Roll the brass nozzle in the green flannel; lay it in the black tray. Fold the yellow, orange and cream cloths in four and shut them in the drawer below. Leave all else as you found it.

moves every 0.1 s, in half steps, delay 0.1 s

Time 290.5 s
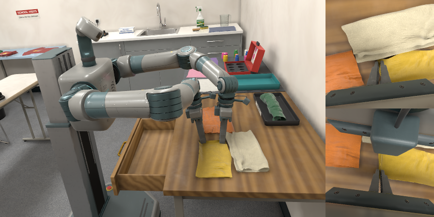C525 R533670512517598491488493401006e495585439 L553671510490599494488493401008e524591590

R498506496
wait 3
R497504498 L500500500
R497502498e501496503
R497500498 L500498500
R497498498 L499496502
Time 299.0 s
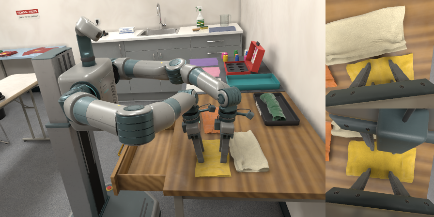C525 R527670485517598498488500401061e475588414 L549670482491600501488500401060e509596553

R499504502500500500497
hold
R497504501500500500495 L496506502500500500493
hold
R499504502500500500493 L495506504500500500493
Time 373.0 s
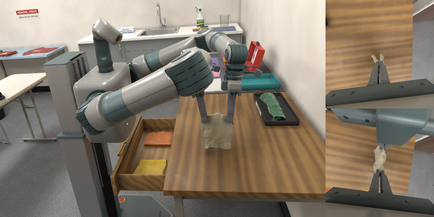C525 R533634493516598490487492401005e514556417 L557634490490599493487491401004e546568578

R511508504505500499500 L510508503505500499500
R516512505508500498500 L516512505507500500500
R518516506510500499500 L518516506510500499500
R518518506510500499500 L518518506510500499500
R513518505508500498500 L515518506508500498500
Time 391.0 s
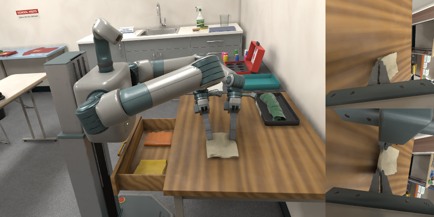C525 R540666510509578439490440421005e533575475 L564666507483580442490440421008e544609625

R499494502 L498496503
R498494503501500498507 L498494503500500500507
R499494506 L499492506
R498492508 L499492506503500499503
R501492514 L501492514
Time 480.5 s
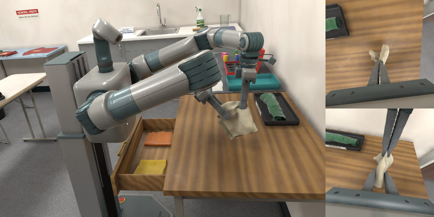C525 R560636506564576492487500401028e522559431 L573626502491600501487500401004e546567579

R499502497
R499502497500500500494
R499502497
hold
hold
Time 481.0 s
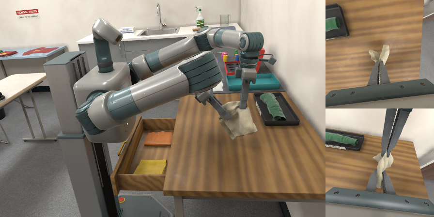C525 R560637505564577492487500401018e522560431 L573626502491600501487500401004e546567579

R498500499500500500494
hold
hold
hold
R499498502500500500496
hold
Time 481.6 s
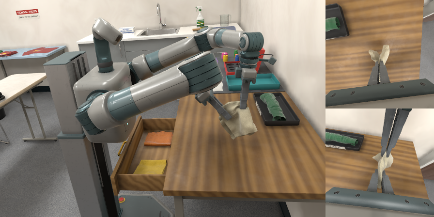C525 R560637505564577492487500401012e522560430 L573626502491600501487500401004e546567579

R499498502500500500495
hold
hold
hold
hold
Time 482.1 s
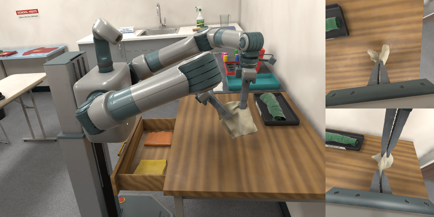C525 R561637505564577492487500401004e522560430 L573626502491600501487500401004e546567579

hold
hold
hold
hold
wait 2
R496498500500500504500
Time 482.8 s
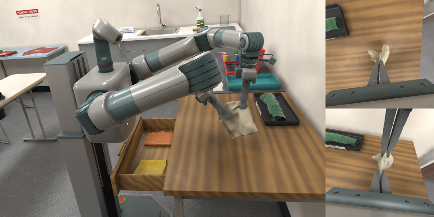C525 R561637505564577492487500401004e522560430 L573626502491600501487500401004e546567579

R493496500502500508500
R489492498503500515500
R488490497504500521500
R488488497503500523500
R488488497505500524500
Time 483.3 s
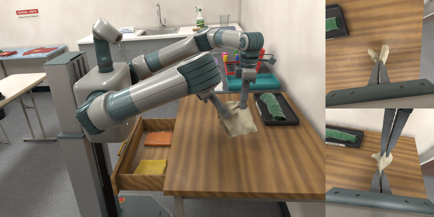C525 R559636505554584493487500401004e521560427 L573626502491600501487500401004e546567579

R487488499504500525500
R487488499504500525500
R487488499504498525500e495500488
R489488498503500523500
R491488499503500518500
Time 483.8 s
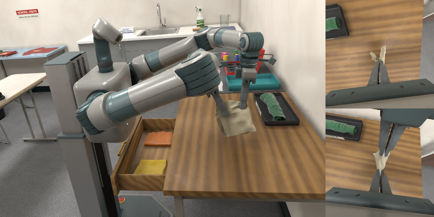C525 R556633504537593495488500401004e519559424 L573625502491600501487500401004e546567579

R493492500503500515500
R495494501
hold
hold
hold
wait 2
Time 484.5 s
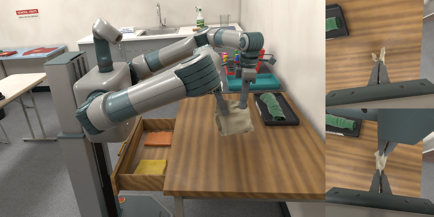C525 R556632504530595496488500401004e520560424 L573626502491600501487500401004e546567579

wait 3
B497501500
B490503500
R495498501 B479505500
B467508500
B457510500
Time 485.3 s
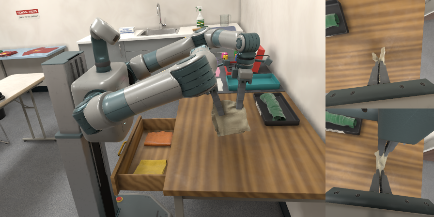C525 R550633506530595496488500401004e515560426 L567626504491600501487500401004e542567581

L494494503499500497500 B450512499
B444514499
B440515499
B438516500
B437516500
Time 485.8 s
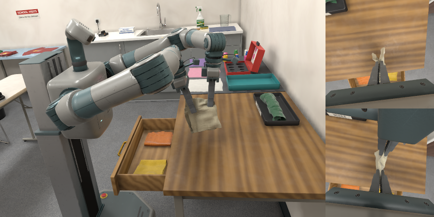C525 R521633517530595496487500401004e488560436 L538625515492600501487500401004e515567591

B439515499
B443514499
B448513500
B455511500
B465508500
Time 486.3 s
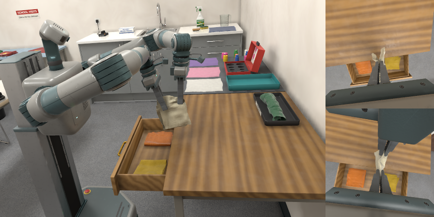C525 R488632530531595496487500401004e452560450 L505625527492600501487500401004e479567605

B475506500
B486504500
hold
hold
hold
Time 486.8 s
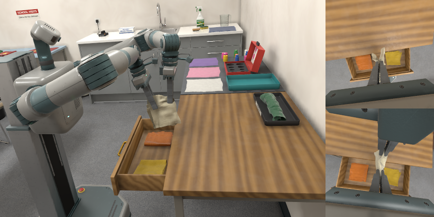C525 R482633532530595496487500401004e445560452 L499626530492600501487500401004e473567607

hold
hold
hold
hold
hold
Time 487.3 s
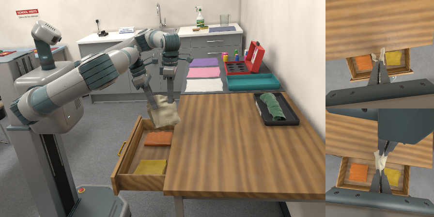C525 R482632532531595496487500401004e445560452 L499625530492600501487500401004e473567608

hold
hold
hold
hold
hold
hold
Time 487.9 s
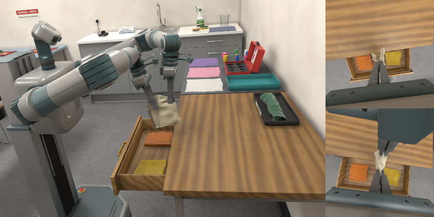C525 R482633532530595496487500401004e445560452 L499626530492600501487500401004e472567608

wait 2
R493500508 L493500508
R490504517 L490504517
R484510532 L484510532
R481516544503500499500 L480516546503500499500
R476524558 L476524558
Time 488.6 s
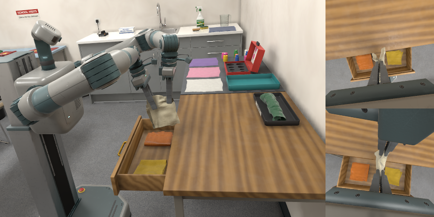C525 R480634537531595496487500401004e447560456 L496627534492600502487501401004e473567613

R472530564504500500500 L472528564504500500500
R469534570504500500500 L469532570e499512569
R470536571505500499500 L468534571504500500500e497510565
R471538569505498499500 L470538571504498500500e496512562
R473540565505498499500 L473540565506498501500
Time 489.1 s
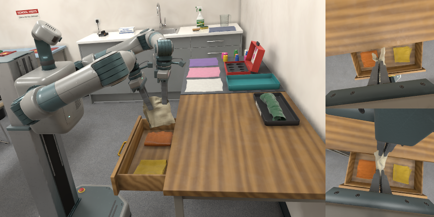C525 R473642552531595499487504401004e452563469 L490635550493600504487503401004e472570628

R478542557507500500500 L479542555506500501500
R484542546507500500500 L484540544507500500500
R490544536507500500500 L490544533507500500500
R493548528508500498500e515534518 L492548525508500498500
R496554523510500499500e515540511 L495554520510500499500
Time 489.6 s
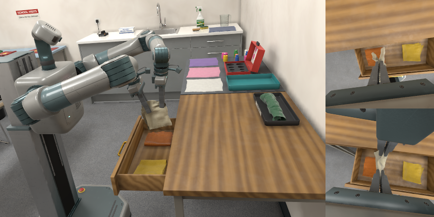C525 R470651562531595503487508401004e456568477 L487644559492599509487508401004e472573635

R497556521513498498500 L499554518513500498500
R499554518513500498500 L498554515513500498500
R497550512513500498500 L498552511513500498500
R499544506513500498500 L498544503511500497500
R498538499513500498500 L497538498511500497500e509514468
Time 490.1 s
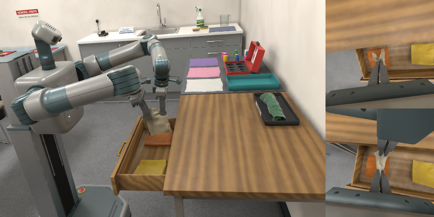C525 R470665566532594512488517402004e459579477 L487658563493598518488518402004e474580633

R498532492513500498500 L496532491511500497500e509510461
R495528488513500498500 L496530486511500497500e509510457
R495526485511500497500 L495526481511500497500
R496524484511500497500 L496524479511500497500
R497522482511500497500 L494522478511500497500
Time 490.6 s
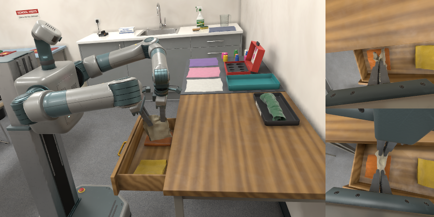C525 R470672564534592521488526404004e460587469 L486665560495596527488526404004e476582624

R495518481511500497500 L495520476511500497500
R494516478512500500500 L494516475511500497500
R494514475512500500500 L494516471513500498500
R494516471512500500500 L495516469512500500500
R494516471511500497500 L493516468510500499500
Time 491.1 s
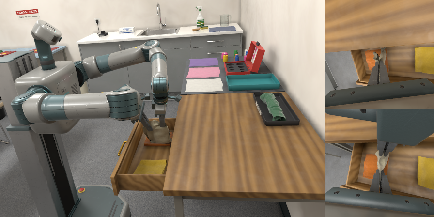C525 R469675559534590528488534407004e458593461 L486669555496594535488534407004e477584614

R494518466511500497500 L492518465511500497500
R492522465513500498500 L492522463512500495500
R492524463513500498500 L492526458514500496500
R493526461513500498500e466540431 L492526458513500498500e492520423
R494520466511500497500e468532440 L493522464510500499500
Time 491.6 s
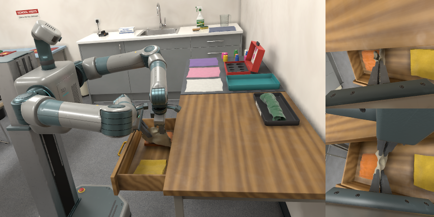C525 R468681551536586537489543411004e452603444 L484675545497590544489544411004e477588596

R494516475510500499500e473524452 L495514474508502498500
Re485512475
R498502496 L498502496
hold
hold
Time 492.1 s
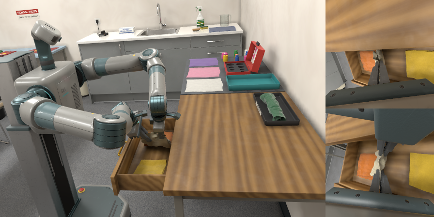C525 R468683547536584541489547413004e449606438 L484677542498588548489547412004e476590589

hold
hold
hold
L501496503
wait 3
R497502498 L499500497
R497504494501500498500 L498504492503498499500
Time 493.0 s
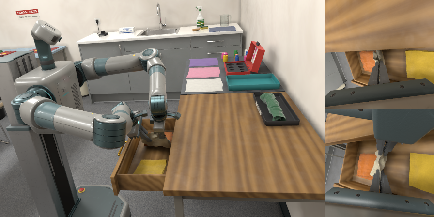C525 R468683547536584541489547413004e448606438 L484677542498588547489547412004e476590589

R496510486503500499500 L496510484504500500500
R496514479505500499500 L494516478505500499500
R495520474507500500500 L495520474505500499500
R493522473508500498500 L494522471506500497500
R493522473507500500500 L494522471507500500500
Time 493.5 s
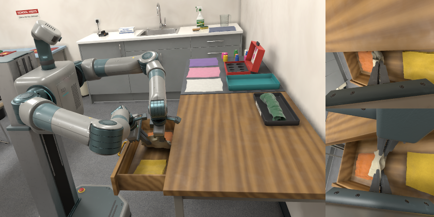C525 R467686543537583543489550414004e445609433 L484680538498587550489550414004e475593583

R495520474507500500500 L495522474505500499500
R495520476505500499500 L495522476505500499500
R494520478505500499500 L494522478
R495522481505500499500 L494520478505500499500
R495522481505500499500 L494520478505500499500
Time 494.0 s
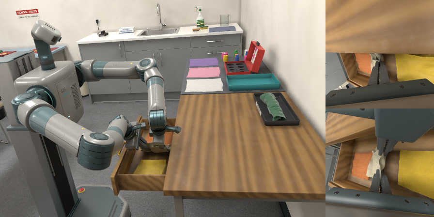C525 R466692537537580547489554417004e437616423 L483686531498584554490554416004e472599572

R496520479 L495522481505500499500
R494518483504500500500 L497520482504502498500
R496514486 L498514487
R497510494503500499500 L496508491501500498500
L498504496
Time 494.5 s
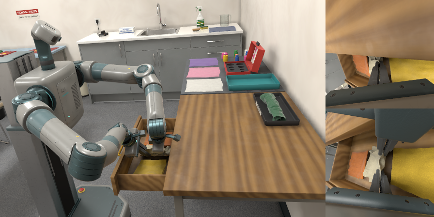C525 R466696533537578550490557419004e432619419 L482690527499582557489557418004e469603566

hold
hold
hold
R498498499500500500510 L499496502502500501510
L498496499502500501511
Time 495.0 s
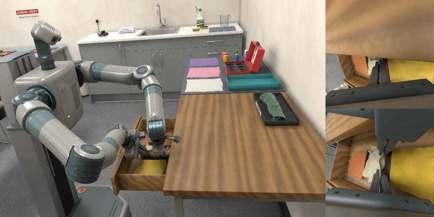C525 R466697532538578550490558419015e431620418 L482691526499582558490557419006e469604565

R499494497 L498494499
R499492497500500500508 L498492496500500500507
R498490496 L498490496
R496488495 L497488494
R496486491497500501500 L496484491498500499500
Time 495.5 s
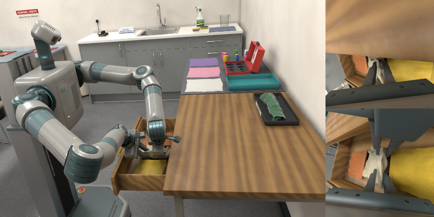C525 R466695531538578551490558419022e430619417 L482689525498581558490558419022e468604564

R496482486 L496480486
R496478479e491468488 L497476482497500501500e494486483
R495472476497500501500 L494472478497500501503
R495468474496500500500 L494468475496500500500
R495466474493500500503 L494466475496500500500
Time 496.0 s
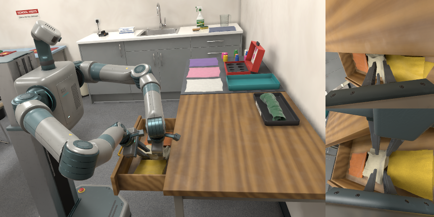C525 R465691527537578549489557418022e429614414 L482685521498582557490556418025e467601562

R496464472493500500500 L495464476493500500500
R493462473492500502500 L494462475492500502500
R493460473490500501500 L495458474489500503500
R495458474487500502503 L495456476487500502503
R495456476485500503500 L496454479486500501500
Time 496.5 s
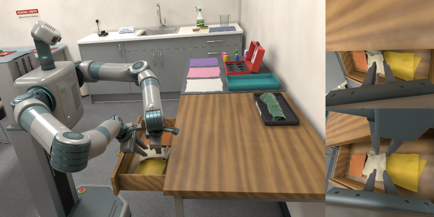C525 R464682519537582543489550414028e425602411 L481676514497586551489550414026e466596561

R497454482483500502500e509432512 L496452486483500502500e508464518
R498450492480500502500 L497448494480500502500
R498446499477500503500 L498442503477500503500
R499440506472500504500 L498438511472500504500
R499438509469500505500 L502434517469500505500
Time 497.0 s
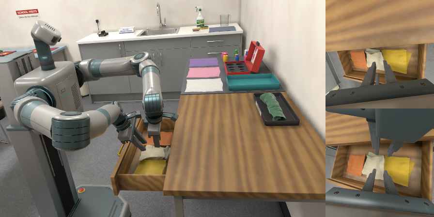C525 R464671517535589530488536407028e430585417 L481664512496593536488536407028e470586571

R500438512469500505500 L501434519469500505500
R500442512469500505500e535410576 L501438519472500504503e521468584
R498454508475500504500e525426563 L500450516476500505500
R499466506482500503500 L499464513482500503500
R498480503490500501500
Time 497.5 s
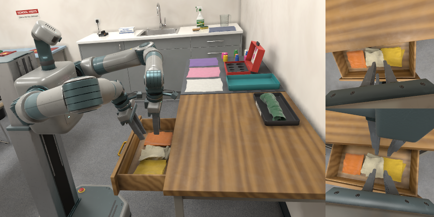C525 R464659519533594511487516402028e437567432 L481652516494598516487515402028e474579589

L498492503497500501503
hold
hold
hold
hold
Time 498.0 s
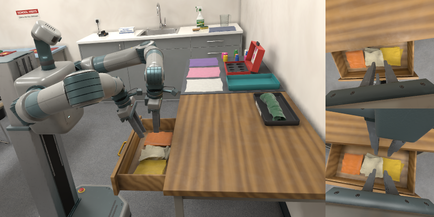C525 R464658519532594509488514402028e437566434 L481651516493599515487514402031e474579590

hold
hold
hold
R501498503
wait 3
R495500504499500502497 L502490513498496499500
R493500505496500502500 L505482526496494500504
R489500507494500506495 L514466548494488499500
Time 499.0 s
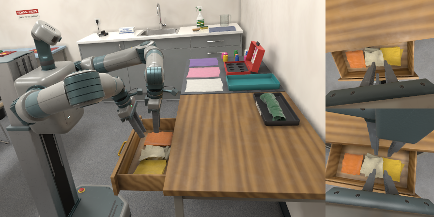C525 R464659519532594509487514402025e438566434 L481650517493599515489514402031e474578592

R484500512490500508490 L519456567492482498504
R480502514489500510500 L523448583489478496500e505474603
R478504515488498512495 L523446592488476497500e500472616
R480504514487498514500 L522448596486474496500e495476620
R481506517487498514500 L520456597488472497505e490484619
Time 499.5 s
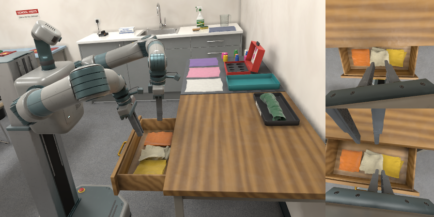C525 R461659521526596503487507401010e441563440 L485642531494600507502507400038e475574610

R484510523492500514500 L516466600492472498500e487490610
R487516530498500515500 L512474602497470498503e483490601
R488524540502500517500 L509480612501468498500
R489532547503500518497 L508480621501468498503
R491538555502500517500 L508482630501466498500
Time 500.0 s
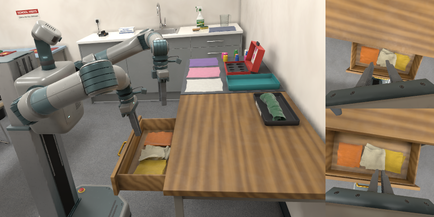C525 R458663528513599498488500401007e448566451 L489634556496600500527501404049e469570641

R492544558502500517495e537542552 L507482634501466498503e459500615
R492548558503500515500e535544551 L506484636501466498500e452500611
R493550552503500515500e533548547 L506484633503466499503e448502604
R494548543504500514500e529548538 L504486625503466499500e449508595
R496548535504500509500 L502486615502468497500e451510585
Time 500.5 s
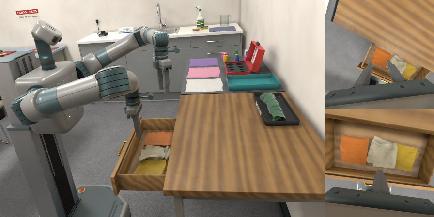C525 R456674540500600499488499401000e455575463 L491630587498600499551501414055e458571667

R496548523503500506500 L502488600502470497500e454510571
R494548515 L500490583502470497505e460508557
R495550509501500503500 L500492560503472499500
R496552507501500503500 L500494539503474499500
R496550507501500503500 L500498521503482499500
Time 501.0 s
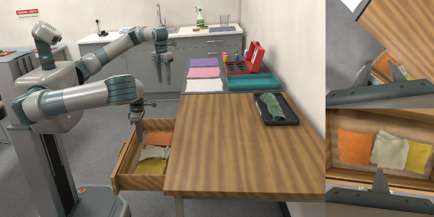C525 R455685545495600500488500401000e459584467 L491629606500600500570500429060e449572680

R497546505501500503500 L499498509
R498536503
R499524502
R497512501
hold
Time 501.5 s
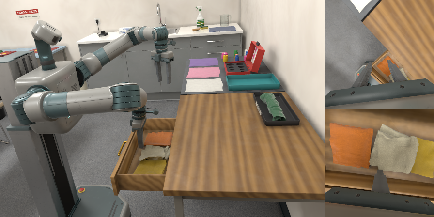C525 R455694546493600501487500401000e460591469 L491629609500600500574500433060e448572680

hold
hold
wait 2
R498498496 L496498495
hold
hold
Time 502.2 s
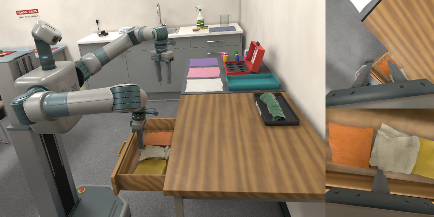C525 R455694546493600501487500401000e460591469 L491629608500600501574500433060e448572680

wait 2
R498500499
R499504497
R498508499
R498512499
R500516500
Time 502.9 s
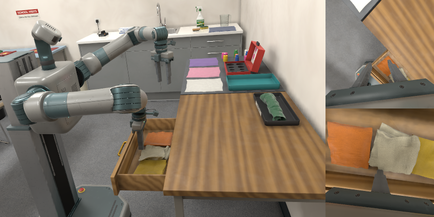C525 R455695546493600501487500401000e460591469 L491629608500600501574500433060e448572680

R500518500
R500518500
R498516499
R498514499
R498510499
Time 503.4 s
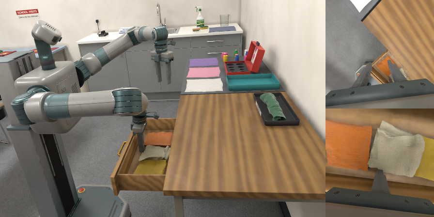C525 R455699546493600501487500401000e460594469 L491629608500600501574500433060e448572680

R498512499
R498514499
L499498497
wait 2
R498508499
R498506499
R498504499
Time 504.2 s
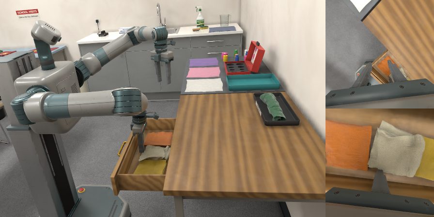C525 R455700546494600500487499401000e461595470 L491629608500600501574500433060e448572680

R499504502
R500504504
R500504507
R500504512
R499504513
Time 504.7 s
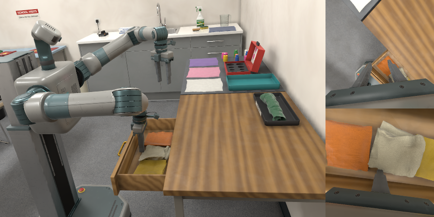C525 R456700546494600500487499401000e461595470 L491628608500600501574500433060e448572680

R499504513e504504514
R499504513e503504511
R501504514e504506514
R501504514e503508511
R501504514e503508511
